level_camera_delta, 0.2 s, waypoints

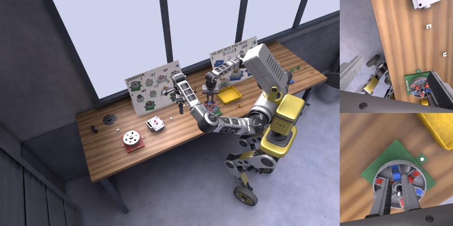R 172 1277 1170, 0 100 0, 100 0 -10, 18. L -32 1086 961, 0 100 0, -1 0 100, 110. Base. Camera 1371, -7 77 64, 100 9 0

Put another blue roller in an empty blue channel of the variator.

R515474511500499500508 L500500500 B500500500
